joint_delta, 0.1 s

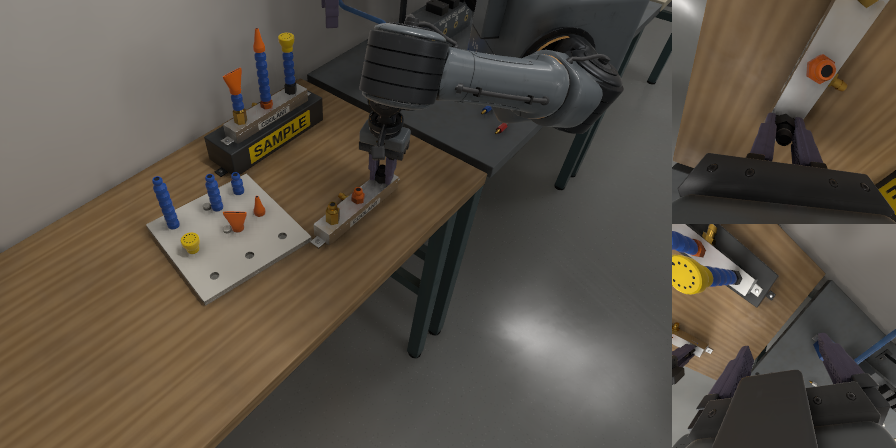R joints -20 137 39 126 -68 40 159, 381 -270 257, 0 0 -100, 0 -100 0, 94. L joints 114 20 -116 134 -63 5 81, 305 82 52, 0 0 -100, 87 -49 0, 25. Torso joints 385. Base. Camera 489 891 804, -7 -67 -74, -99 11 -1

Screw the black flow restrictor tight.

R499499500501501499501500 L513487484499516501247489 T501 B500500500
